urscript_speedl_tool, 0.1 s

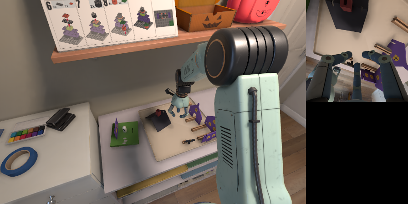R 142 597 509, 1 100 1, 96 -1 28, 29, tips 0 -22 146, 20 12 146, -19 12 146. Base. Camera 754, 0 70 71, 100 0 0

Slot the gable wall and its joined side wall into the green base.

speedl(in_tool([-0.052, 0.240, -0.023, -0.01, 0.00, -0.12]), a=5)
rq_move(202)
set_thumb([0.000, 0.000, 0.000])
set_index([0.000, 0.000, 0.000])
set_middle([0.000, 0.000, 0.000])
set_base([0.000, 0.000, 0.00])
